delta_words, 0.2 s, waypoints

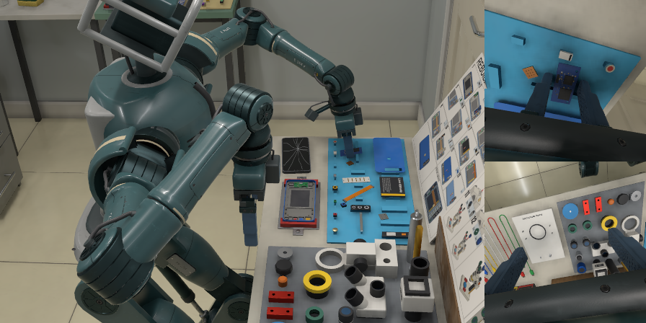R -24 734 896, 0 100 0, 11 0 99, 110. L 222 1041 1527, 16 99 -1, 6 1 100, 35. Base. Camera 1061, -3 57 82, 100 6 0

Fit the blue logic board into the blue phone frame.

R right 0 cw 1 L right 0 close 6 B500500500
